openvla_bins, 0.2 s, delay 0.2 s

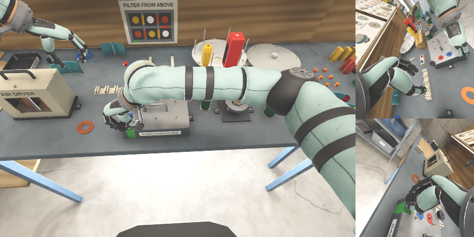R -165 21 512, -1 59 81, -98 -17 12, 20, tips 11 21 104, 20 54 105, 5 55 105. L -286 -155 474, -1 59 81, -87 39 -30, 40, tips 13 -13 105, 20 -66 105, 5 -66 105. Base. Head -3 46. Camera 1347, 1 -59 -81

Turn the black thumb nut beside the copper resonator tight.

128 128 128 128 158 169 12 128 129 128 128 128 128 128 127 127 128 128 128 128 128 128 129 128 128 128 128 128 128 128 128 128 128 128 128 128 128
